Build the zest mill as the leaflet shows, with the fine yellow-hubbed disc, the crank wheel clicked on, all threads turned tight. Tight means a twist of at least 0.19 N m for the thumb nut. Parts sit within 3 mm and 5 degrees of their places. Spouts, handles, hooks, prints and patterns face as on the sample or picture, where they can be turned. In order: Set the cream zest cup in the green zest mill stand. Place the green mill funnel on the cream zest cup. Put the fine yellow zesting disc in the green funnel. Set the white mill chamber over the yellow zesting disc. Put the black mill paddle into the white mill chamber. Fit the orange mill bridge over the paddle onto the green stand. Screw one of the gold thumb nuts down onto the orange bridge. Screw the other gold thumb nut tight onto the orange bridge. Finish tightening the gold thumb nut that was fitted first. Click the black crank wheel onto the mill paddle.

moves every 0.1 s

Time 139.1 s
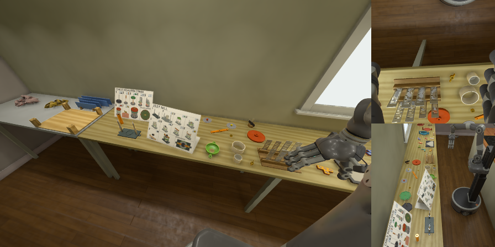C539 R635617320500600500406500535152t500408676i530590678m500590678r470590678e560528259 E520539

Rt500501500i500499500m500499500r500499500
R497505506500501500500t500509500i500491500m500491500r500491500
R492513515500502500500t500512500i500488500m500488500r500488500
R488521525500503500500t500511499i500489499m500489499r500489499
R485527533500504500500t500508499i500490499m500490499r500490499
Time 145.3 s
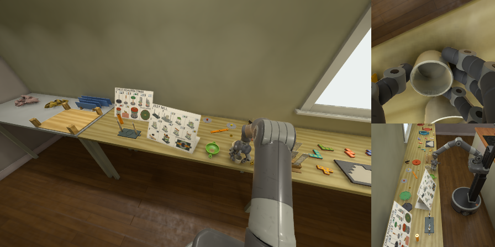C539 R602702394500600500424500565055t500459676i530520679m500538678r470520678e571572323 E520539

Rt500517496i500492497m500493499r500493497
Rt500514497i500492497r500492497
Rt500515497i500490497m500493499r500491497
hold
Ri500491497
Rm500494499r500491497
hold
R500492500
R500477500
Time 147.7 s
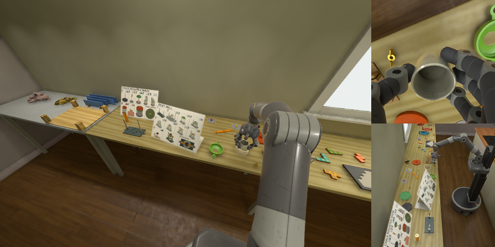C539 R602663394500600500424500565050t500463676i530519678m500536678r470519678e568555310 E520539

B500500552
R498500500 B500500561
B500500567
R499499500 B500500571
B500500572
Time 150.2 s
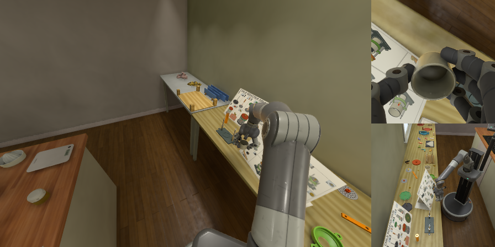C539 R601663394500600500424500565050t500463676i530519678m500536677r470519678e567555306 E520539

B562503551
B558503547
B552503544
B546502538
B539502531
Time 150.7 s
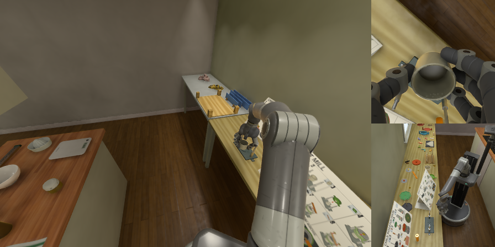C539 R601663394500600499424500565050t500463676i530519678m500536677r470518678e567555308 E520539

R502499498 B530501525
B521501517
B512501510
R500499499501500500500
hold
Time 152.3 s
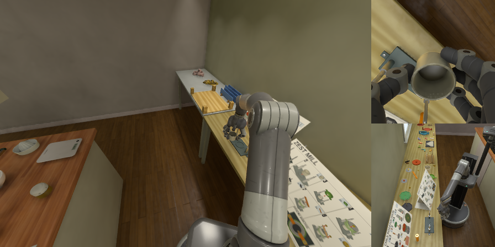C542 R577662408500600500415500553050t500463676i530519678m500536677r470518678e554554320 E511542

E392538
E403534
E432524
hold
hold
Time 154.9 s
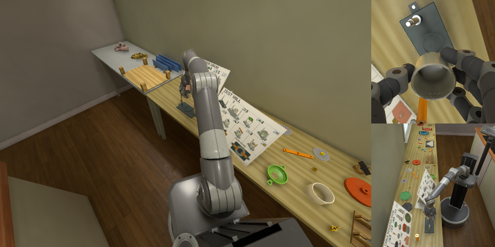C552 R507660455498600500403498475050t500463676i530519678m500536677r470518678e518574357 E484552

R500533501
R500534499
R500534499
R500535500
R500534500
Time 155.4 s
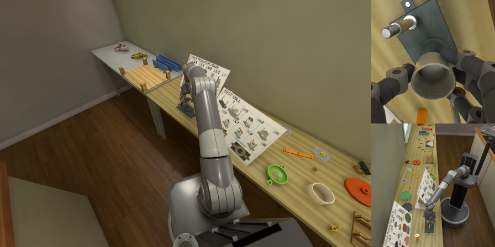C552 R507680455498600500403498475050t500463676i530519678m500536677r470518678e519580360 E484552

R500534500
R500533500
R500528500
R500521500
R500511500
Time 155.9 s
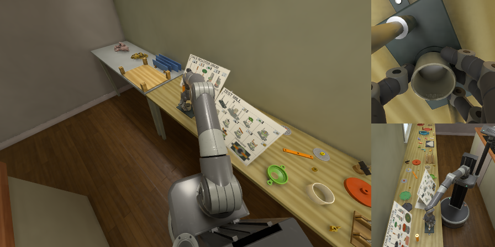C552 R507695455498600500403498475050t500463676i530519678m500536677r470518678e519588364 E484552

R500503499
hold
hold
R500500500t500510498i500495499m500494499r500494498
Rt500503500i500498500m500498500r500498500
Rt500499500i500501500m500501500r500501500
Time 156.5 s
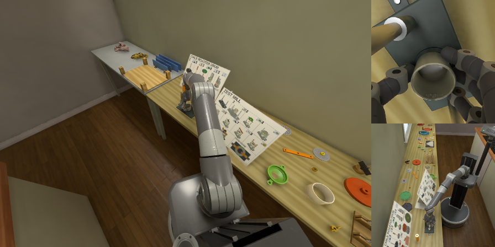C552 R507695455498600500403498475051t500462676i530519678m500536678r470519678e519588364 E484552

Rt500498500i500502500m500502500r500502500
Rt500497500i500504500m500503500r500503500
Rt500496500i500505500m500504500r500505500
Rt500489499i500520499m500512500r500521499
Rt500490500i500523499m500510500r500524499
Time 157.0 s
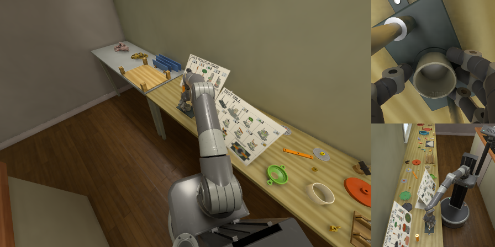C552 R507695455498600500403498475067t500454676i530532678m500545678r470532678e519588364 E484552

Rt500495500i500520499m500505500r500520499
Rt500500501i500509500m500499500r500509500
Rt500501500m500497500
Rt500501500r500500501
Ri500499500
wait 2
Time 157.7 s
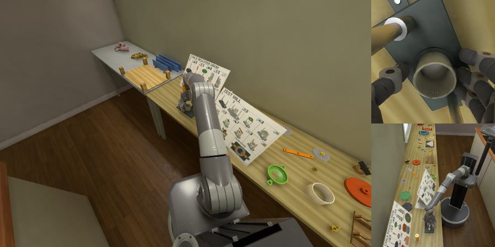C552 R507695455498600500403498475070t500452676i530545678m500545678r470546678e519588364 E484552

R500489500
R500476500
R500465500
R500459499
R500456500
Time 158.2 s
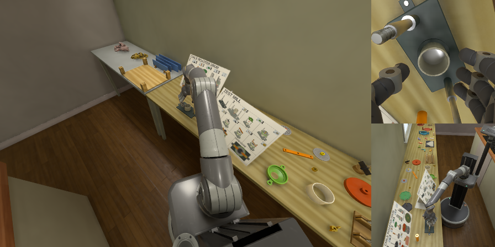C552 R507679455498600501403498475070t500452676i530545678m500545678r470546678e519581361 E484552

R500456500
R500457500
R500458500
R500466500499500499500
R499477500499500497500
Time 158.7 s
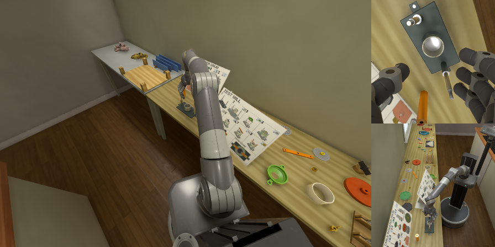C551 R507657455499600500403499475070t500452676i530545678m500545678r470546678e519574358 E484552

R499490500
R500497500
hold
hold
R509499489500502500500t500496500i500504500m500504500r500504500
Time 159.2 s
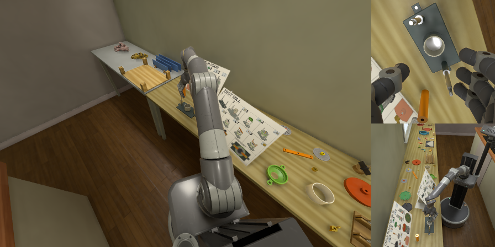C552 R508655454500600500403500475070t500452676i530545678m500545678r470546678e518574357 E484552

R520496477500505500500t500487500i500513500m500513500r500513500
R530492468500507500500t500480500i500521500m500521500r500520500e510459473
R533492463500508500500t500474500i500525500m500525500r500524500e510459470
R534492461500508500500t500481500i500519500m500519500r500519499
R535492460499508500500t500486499i500511500m500511500
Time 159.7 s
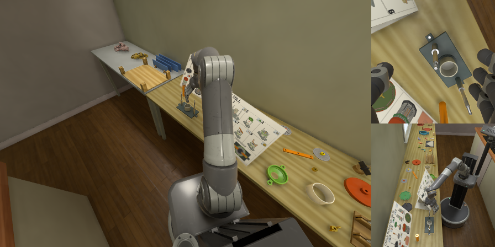C552 R525651435500600501401500489125t500426677i530574678m500574678r470573678e524552342 E484552

R536492460499508500500
R535493461499508500500r500502500
R535493461499508500500t500498500
R535492461499508500500t500499500
R535492461499508500500
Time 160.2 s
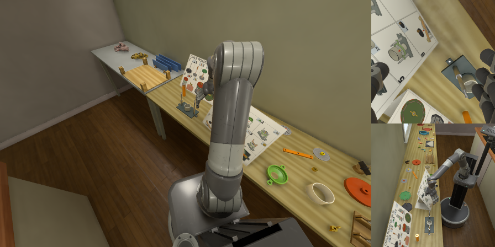C552 R544647412500600501400500505132t500421676i530576678m500576678r470577678e530538325 E484552

R535493461499508499500
R535493461499508499500
R534492461499508500500
R535492461499508500500
R535493461499508500500
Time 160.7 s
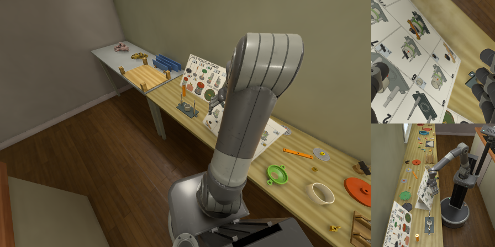C552 R563643390500600501402500520132t500421676i530576678m500576678r470577678e534529308 E484552

R535494461499508500500
R535495461499508500500
R535495461499508500500
R535496461499508500500
R535497461499508499500
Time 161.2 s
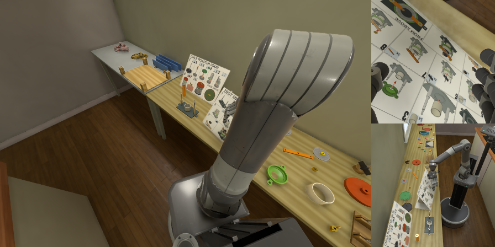C552 R582641367500600500407500535132t500421676i530576678m500576678r470577678e536525294 E484552

R535498461500508499500
R535498461500508500500
R535499460499508500500
R535500460499508500500
R535500461499508499500
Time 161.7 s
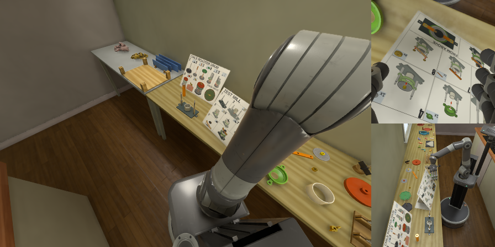C552 R602640345500600501413499550132t500421676i530576678m500576678r470577678e538523286 E484552

R535500460499508499500
R534500460499508500500
R534500461500508500500
R535501461500508499500
R534505461499508499500
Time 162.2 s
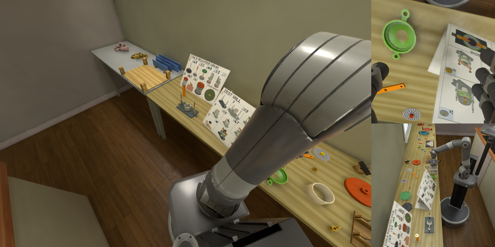C552 R621641322500600501422500563132t500421676i530576678m500576678r470577678e542524284 E484552

R533511462499508500500
R530522466499508500500
R526532470500508499500
R519541478500508499500
R512547486500508499500
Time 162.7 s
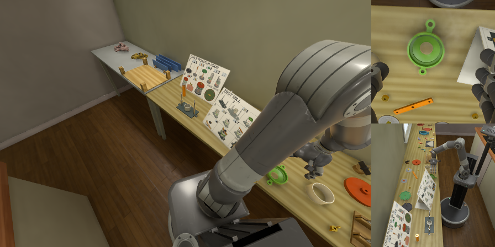C551 R634657306499600500433499574132t500421676i530576678m500576678r470577678e555528294 E484552

R506551494500508499500
R501551498500508499500
R499543500500507499500e522516521
R499531501500505499500
R499516501
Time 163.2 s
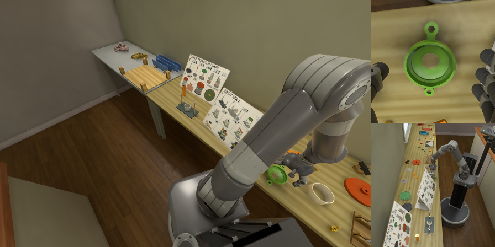C552 R635680304500600500443500582132t500421676i530576678m500576678r470577678e569537305 E484552

R499505500
R499500500
hold
hold
hold
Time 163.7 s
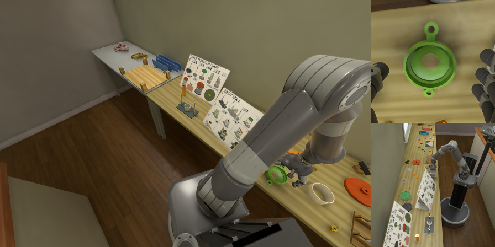C552 R635681304500600500442500582132t500421676i530576678m500576678r470577678e569537305 E484552

R507509504
R514519507
R515528507
R511533505
R505529502
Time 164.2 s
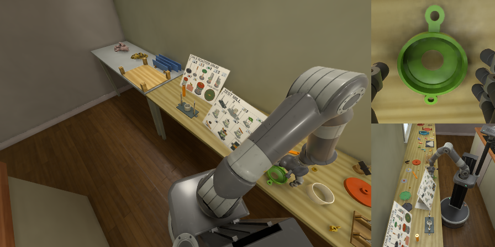C552 R641694307500600500442500582132t500421676i530576678m500576678r470577678e579546310 E484552

R501521500
R500511500
hold
R499500500
hold
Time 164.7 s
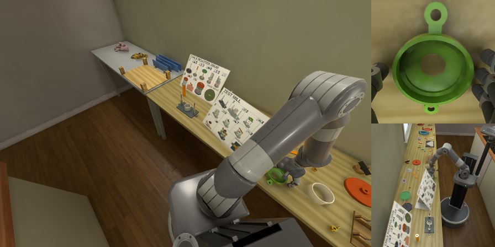C552 R641698307500600500442500582132t500421676i530576678m500576678r470577678e583549310 E484552

Rt500505500i500497500m500496500r500496500
Rt500506500i500496500r500495500
Ri500496500m500496500r500495500
Ri500496500m500496500r500495500
Rt500502500i500496500m500495500r500495500
Rt500502500i500496500m500495500r500495500
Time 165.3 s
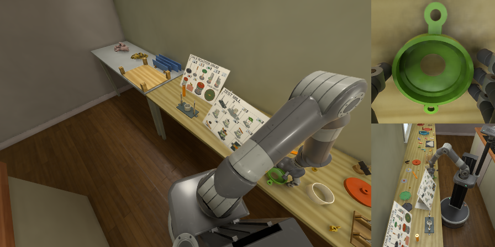C552 R641698307500600500442500582120t500427676i530570678m500570678r470569678e583549310 E484552

Rt500503500i500496500m500495500r500495500
Rt500503500i500495500m500495500r500495500
Rt500503500i500495500m500495500r500495500
Rt500504500i500495500m500501500r500495500
Rt500499500i500495500m500501500r500494500
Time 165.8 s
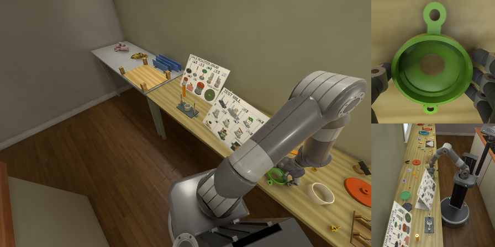C552 R641698307500600500442500582112t500430676i530564678m500565678r470562678e583549310 E484552

Ri500495500r500494500
Ri500495500r500494500
Ri500495500r500495500
Ri500495500r500499500
Ri500495500
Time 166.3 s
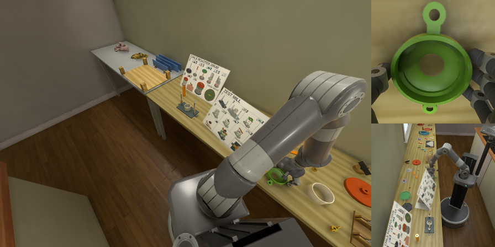C552 R641698307500600500442500582115t500428676i530556678m500566678r470556678e583549310 E484552

Rt500503500i500500499r500499500
Rt500511500i500498500m500497500r500496500
Rt500517501i500495500m500494501r500493500
Rt500520501i500491500m500492501r500491500
Ri500490500m500492501r500490500
Rt500519500i500488500m500491500r500488500
hold
Ri500489500
hold
R500497500
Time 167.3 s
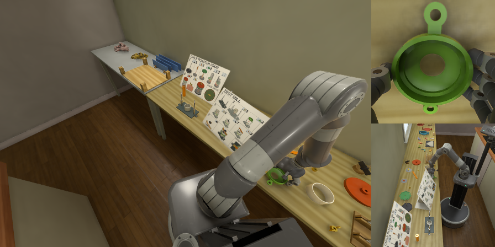C552 R641698307500600500442500582109t500432676i530556678m500564678r470555678e583549310 E484552

R500485500500501500500
R500470500500503500500
R500456500500505500500
R499449500500507500500e469479494
R500447500500509500500
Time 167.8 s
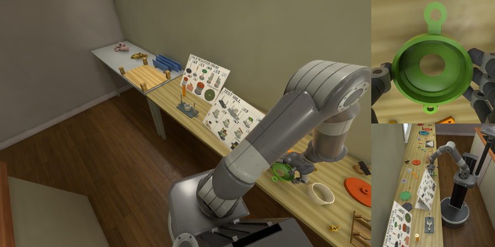C552 R641680307501600501449500586109t500432676i530556678m500564678r470556678e572540307 E484552

R500447500499509501500
R500446500499508501500
R499447501500508500500
R495448503500509500500
R489449506499508501500
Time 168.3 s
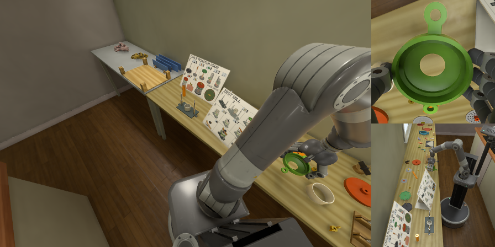C552 R640651308501600501464500593109t500432676i530556678m500564678r470555678e556530298 E484552

R479454511499508501500
R470461516500509501500
R462472520500508501500
R457482523500508500500
R454491526499508500500
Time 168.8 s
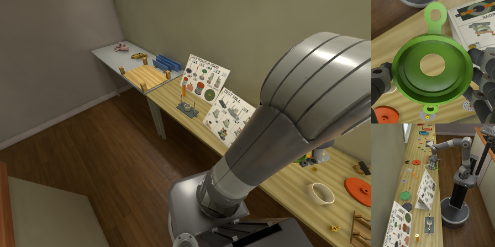C552 R623632317501600500479500598109t500432676i530556678m500564678r470555678e539523281 E484552

R453497526500508501500
R454499527500508501500
R455500527500508501500
R455500528500508501500
R455500529500508501500
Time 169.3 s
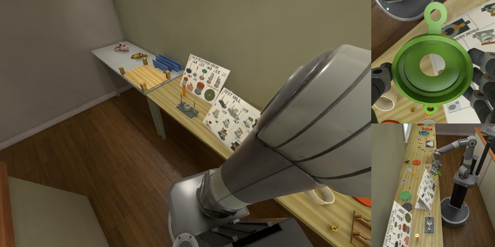C552 R597631333501600499495501600109t500432676i530556678m500564678r470555678e533522269 E484552

R456500530501508501500
R457500530501508501500
R458500531500508501500
R459501533500508501500
R460503535501508500500
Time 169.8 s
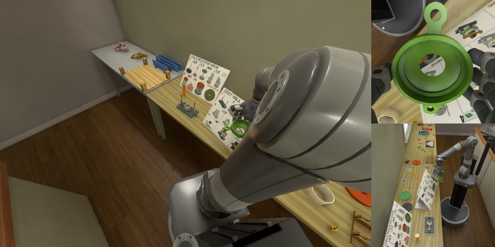C552 R573632351501600499511501599109t500432676i530556678m500564678r470555678e532522271 E484552

R461504536501508500500
R462505536501509501500
R463506538501509501500
R465508539501508501500
R466509540501508501500
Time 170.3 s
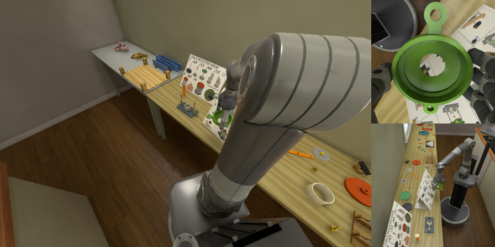C552 R553635372501600499527500596108t500432676i530556678m500564678r470555678e530523286 E484552

R468509540501508500500
R469510541501508500500
R470510543501508500500
R473510544501508500500
R474510544501507501500
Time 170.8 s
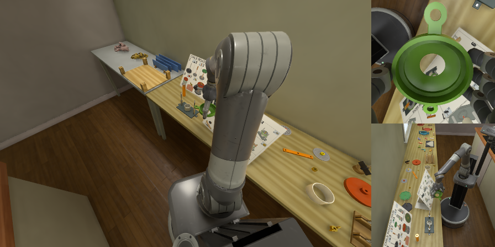C552 R536641395501600499542500591108t500432676i530556678m500564678r470555678e526529307 E484552

R474510545501508501500
R475510546501508500500
R476510547501508500500
R477510547501508500500
R479510547501508500500
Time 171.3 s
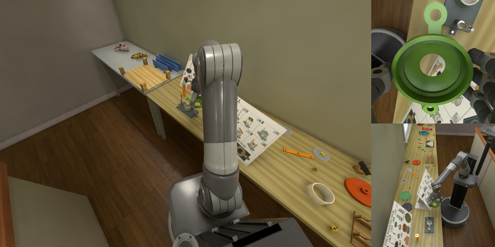C552 R521647421501600499556501583108t500432676i530556678m500564678r470555678e520542330 E484552

R480510547502508500500
R480510547502508500500
R481510545501508500500
R483509543501507500500
R486508538501506500500
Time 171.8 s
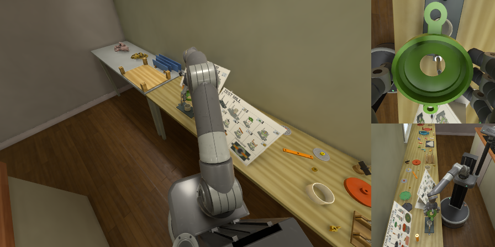C552 R510653446501600499568500573108t500432676i530556678m500564678r470555678e514564350 E484552

R489506531501505500500
R494503519
R498501507
hold
R501499500501500501500
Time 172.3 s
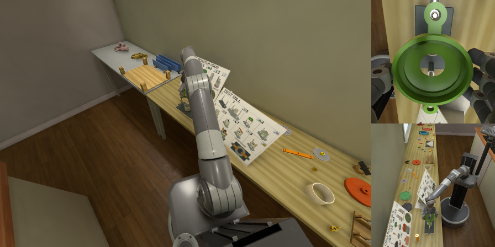C552 R507655455501600499571500570108t500432676i530556678m500564678r470555678e513576358 E484552

hold
hold
R500505499
R499513499501501500500
R499518500
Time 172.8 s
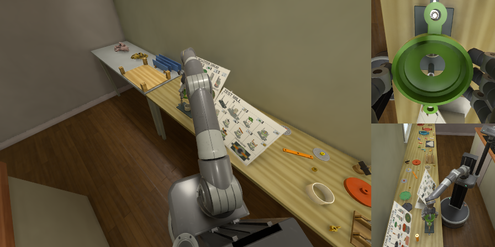C552 R507658455500600500572500569108t500432676i530556678m500564678r470555678e513576358 E484552

R500518500
R501512500
R500504499
hold
hold
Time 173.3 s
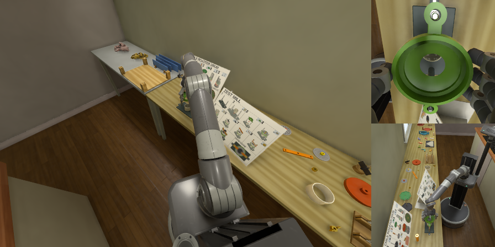C552 R507663455500600500572500569108t500432676i530556678m500564678r470555678e513576358 E484552

R501509499
R502519499
R501524499
R500524500500499499500
R500525500
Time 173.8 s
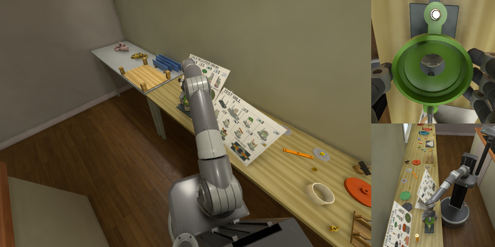C552 R507673455501600500572499570109t500432676i530556678m500564678r470555678e512579359 E484552

R500524500500500500500
R500521499
R501516500
R500508500
R500502500
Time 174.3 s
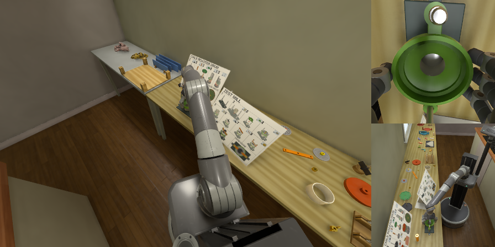C552 R507683455501600500572500570109t500432676i530556678m500564678r470555678e512584361 E484552

R500500499
hold
Rt500514501i500492500m500494500r500492500
Rt500505500i500497500m500498500r500497500
Rt500499500i500501500m500501500r500501500
Rt500498500i500502500m500502500r500502500
R500500500t500497500i500503500m500503500r500503500
Rt500496500i500504500m500504500r500504500
